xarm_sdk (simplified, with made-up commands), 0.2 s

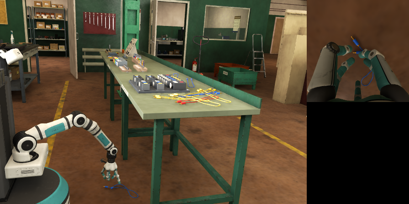R 604 250 94, -7 2 -100, 97 -22 -7, 92, tips 0 -37 147, 16 -5 147, 14 20 146, -59 82 141, -16 -5 147. Base. Camera 419 -1627 1259, 26 93 -26, 97 -26 4
arm.set_servo_cartesian([604.4, 250.1, 94.2, -175.8, 0.0, 77.1])
arm.set_gripper_position(496)
arm.move_thumb(0.0, -36.7, 146.7)
arm.move_index(15.7, -4.6, 146.6)
arm.move_middle(14.5, 19.6, 146.5)
arm.move_ring(-59.4, 82.1, 140.5)
arm.move_little(-15.7, -5.3, 146.8)
base.move(0.0, 0.0, 0.0)

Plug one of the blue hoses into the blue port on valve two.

arm.set_servo_cartesian([597.9, 253.8, 63.2, -175.7, 0.1, 77.1])
arm.set_gripper_position(500)
arm.move_index(15.8, -4.5, 146.5)
arm.move_middle(14.8, 20.2, 147.0)
arm.move_ring(-59.8, 82.2, 140.1)
arm.move_little(-16.0, -5.5, 147.2)
